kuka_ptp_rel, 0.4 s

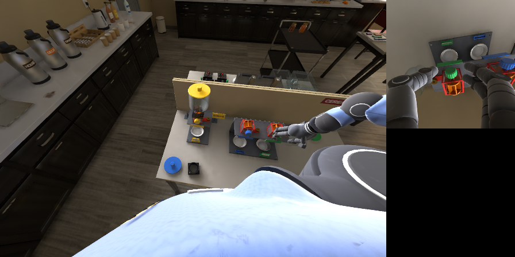R joints 69 113 -95 137 -54 -21 55, 339 -625 274, 25 -7 -97, 59 80 9, 58, tips 0 -41 176, 15 40 178, -15 39 178. Torso joints 864. Base. Head -15 56. Camera 118 -28 928, 54 -14 -83, -26 -97 -1

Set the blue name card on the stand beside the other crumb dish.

PTP_REL {A1 2.27, A2 -9.58, A3 11.09, A4 -4.93, A5 -15.17, A6 7.45, A7 8.92}
GRIP(58.1)
SET_torso({t1 -2.1})
SET_base({forward -0.1, left 0.0, turn_left -0.05})
